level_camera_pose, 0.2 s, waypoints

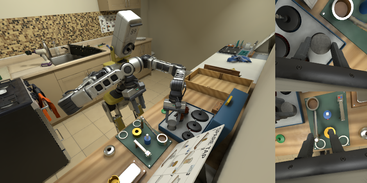R -11 424 493, 26 94 -23, -66 0 -75, 35. L 160 542 509, -10 96 -27, -94 0 34, 48. Base. Camera 622, -3 55 84, 100 6 0
R497606373526594477434500425035 L540635377490596473406500534048 B500500500

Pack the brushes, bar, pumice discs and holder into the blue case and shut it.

L540637377490596473406500534038
